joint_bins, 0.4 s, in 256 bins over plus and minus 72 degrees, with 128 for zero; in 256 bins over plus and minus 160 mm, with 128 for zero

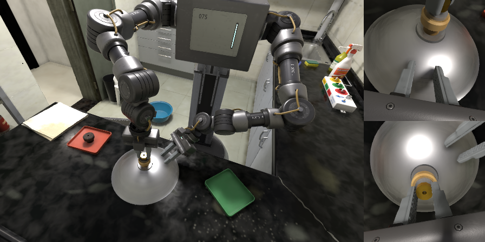R joints 93 12 -111 73 -71 9 141, 597 -147 874, 0 0 -100, -18 98 0, 24. L joints 60 16 -95 95 -17 -40 -99, 543 -83 813, 50 -59 -63, -76 -65 0, 30. Torso joints 734. Camera 958 59 1418, -72 -15 -68, -26 96 6

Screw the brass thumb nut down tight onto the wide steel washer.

128 128 128 128 128 128 143 35 128 128 128 128 128 128 128 69 129
